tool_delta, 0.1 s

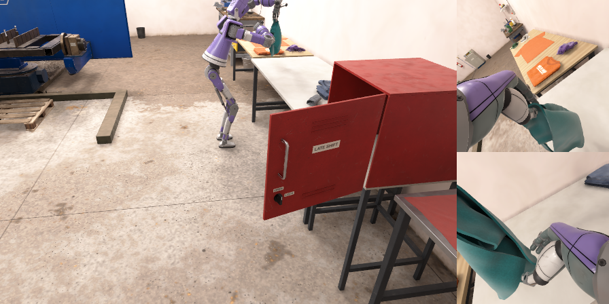R 428 652 3465, 22 64 74, 86 23 -46, 51, tips 15 16 124, 21 81 125, 4 82 126, -13 79 122. L 490 482 3534, 0 100 1, 6 1 -100, 1, tips 13 -42 122, 22 -57 125, 4 -59 126, -12 -52 121. Base. Camera 1742, 0 50 87, 100 0 0

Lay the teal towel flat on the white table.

R500508511500500500493t500503500i500495500m500494500r500496500 L500500500500500500499t505487495i499512495m501508497r500500500 B500500500
